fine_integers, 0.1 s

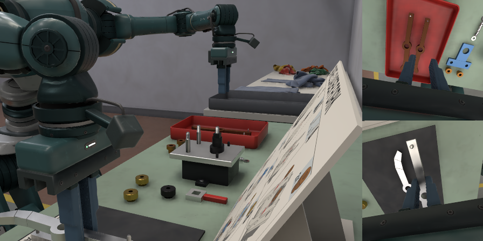R 480 -408 81, 0 1 -100, 1 -100 -1, 13. L 451 266 153, 1 0 -100, -1 -100 0, 27. Base. Camera 727 -672 294, -40 89 -24, 91 40 -2
48024,-40828,8149,-31330,-179,8,1343,45144,26595,15303,31381,-121,115,2744,0,0,0

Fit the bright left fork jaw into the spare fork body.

48214,-36368,12349,-31329,-184,60,0,45140,26625,15291,31375,-122,119,2744,-5,-15,1
